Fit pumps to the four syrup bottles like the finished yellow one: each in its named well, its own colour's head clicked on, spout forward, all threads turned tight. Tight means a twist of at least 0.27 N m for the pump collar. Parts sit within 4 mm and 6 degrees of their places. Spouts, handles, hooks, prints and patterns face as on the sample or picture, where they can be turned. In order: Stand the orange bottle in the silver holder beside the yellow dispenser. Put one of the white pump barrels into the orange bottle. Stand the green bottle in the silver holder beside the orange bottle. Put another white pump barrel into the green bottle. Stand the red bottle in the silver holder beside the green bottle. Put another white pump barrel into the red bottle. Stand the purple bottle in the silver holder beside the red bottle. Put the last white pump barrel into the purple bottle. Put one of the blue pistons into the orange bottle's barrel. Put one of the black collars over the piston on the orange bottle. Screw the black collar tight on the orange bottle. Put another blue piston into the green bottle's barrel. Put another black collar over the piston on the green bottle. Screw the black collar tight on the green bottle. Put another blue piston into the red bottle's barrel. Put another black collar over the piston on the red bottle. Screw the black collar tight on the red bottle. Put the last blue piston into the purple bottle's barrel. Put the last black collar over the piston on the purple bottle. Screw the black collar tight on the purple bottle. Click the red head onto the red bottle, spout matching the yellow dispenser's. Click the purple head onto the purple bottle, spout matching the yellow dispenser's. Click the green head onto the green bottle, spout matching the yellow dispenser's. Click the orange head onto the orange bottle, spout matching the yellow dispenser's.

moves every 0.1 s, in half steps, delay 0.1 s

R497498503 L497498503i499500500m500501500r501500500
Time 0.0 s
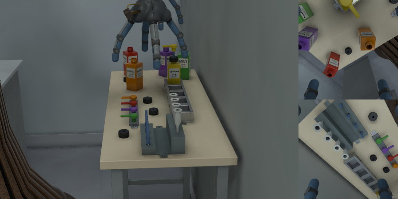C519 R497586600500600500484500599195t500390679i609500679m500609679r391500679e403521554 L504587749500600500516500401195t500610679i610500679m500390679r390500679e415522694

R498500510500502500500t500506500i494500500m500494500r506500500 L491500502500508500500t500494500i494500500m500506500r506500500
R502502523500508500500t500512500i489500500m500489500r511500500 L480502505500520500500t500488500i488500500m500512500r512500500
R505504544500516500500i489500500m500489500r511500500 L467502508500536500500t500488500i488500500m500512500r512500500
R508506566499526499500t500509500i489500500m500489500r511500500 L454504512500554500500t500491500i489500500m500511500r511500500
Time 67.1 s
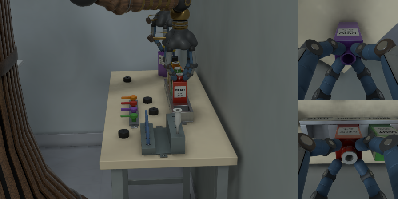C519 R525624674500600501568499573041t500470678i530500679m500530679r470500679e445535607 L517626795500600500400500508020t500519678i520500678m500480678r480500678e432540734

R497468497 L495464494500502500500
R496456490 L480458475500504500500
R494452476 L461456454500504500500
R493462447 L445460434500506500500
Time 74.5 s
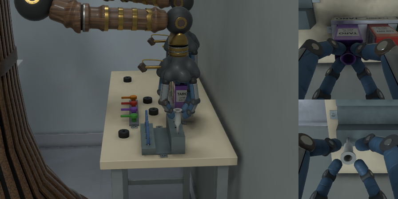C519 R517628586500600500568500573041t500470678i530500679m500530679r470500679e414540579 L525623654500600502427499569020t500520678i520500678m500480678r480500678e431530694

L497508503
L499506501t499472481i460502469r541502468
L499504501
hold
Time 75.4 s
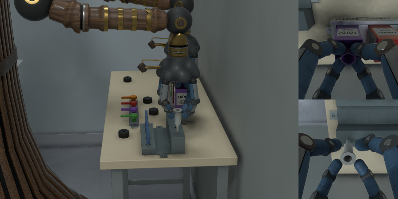C519 R517628586500600500568500573039t500471678i529500679m500529679r471500679e414540579 L526625654501600502427499569020t500520678i520501678m500480678r480500678e432529694

Rt500504501i495500500m500495500r505500500 L496496501t500501499i501500499m500499499r499500499
Rt500504501i495500500m500495500r505500500 L497496503t500501499i501500499m500498499r499500499
Rt500504500i495500500m500495500r505500500 Lt500503499i503500499m500497499r497500499
Rt500506500i495500500m500495500r505500500 Lt500510500i511500500m500490500r490500500
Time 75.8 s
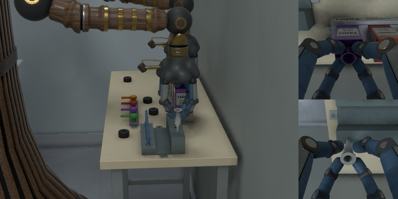C519 R517628586500600500568500573026t500477679i522500679m500523679r478500679e414540579 L525625654501600502427499569026t500523678i523501678m500477678r477500678e432529694

Rt500506500i495500500m500495500r505500500 L497496503t500511500i513500500m500489500r489500500
Rt500505500i494500500m500495500r505500500 Li510500501m500491501
Rt500506500i494500500m500494500r506500500
Rt500503498i496500498m500496498r504500498
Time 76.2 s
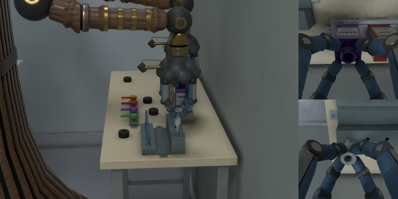C519 R517628586500600500568500573017t500482680i518500680m500519680r482500680e414540579 L526625654501600502427499569046t500533678i534501678m500468678r467500678e432529695

Rt500506496i491500494m500491494r509500494
Rt500510493i486500490m500485490r514500490
Rt500511494i485500491m500484491r515500491
Rm500485492
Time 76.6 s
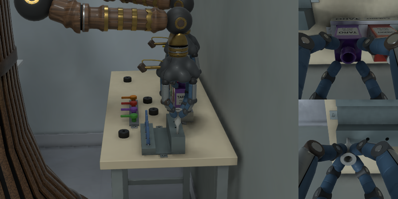C519 R517628586500600500568500573014t500484678i516500678m500517678r483499678e414540579 L526625654501600502427499569048t500534678i535501679m500466679r466500678e432529694

R496494501 L497496503
R496484501t500509495 L497484503
R499468501r514501492 L496468501
R499446501e502494485 L497450503
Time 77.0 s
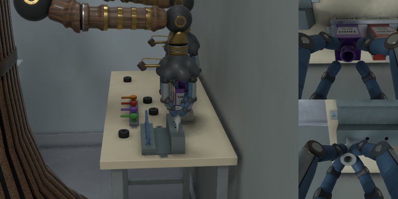C519 R517626586500600500568500573014t500484679i516500678m500517679r483499678e414540579 L525623654501600502427499569049t500535678i535501679m500466679r466500678e431530695

R497430503e502492482 L493438507
R497424506e507492483 L478444523
R498426515e511490488 L462462542
R501438543e519494497 L446488560
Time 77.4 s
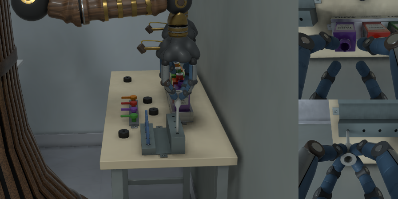C519 R517611586500600500568500573014t500484678i516500678m500517679r483500678e413540576 L523611657501600501427500569049t500535678i535501679m500466679r466500678e427533696

R505450571e528496507 L435508572
R507460591e533496516 L431522581
R509464600e537494517 L433526584
R510466601 L438528586499498501500
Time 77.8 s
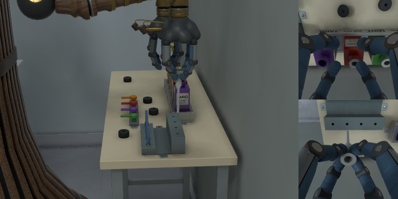C519 R519600602500600500568500573014t500484678i516500678m500517679r483500678e416539578 L509613672501600501427500569049t500535678i535501679m500466679r466500678e413543708

R509466600 L442526588
R508466598 L445526588500500503500
R509466600 L447526588
R509466600 L450524591
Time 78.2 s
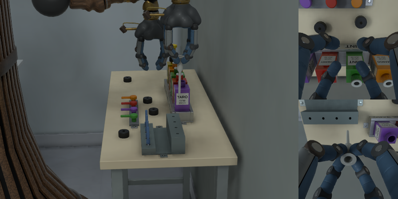C519 R522593624500600500568501573014t500484678i516500678m500517679r483500678e425538583 L497619691501600501427500568049t500535678i535501679m500466679r466500678e400549726

R509468600e556484523 L451524592
R508470595e554482524 L451524592
R507474588e550482528 L454524593
R503490572e538486527 L457524593
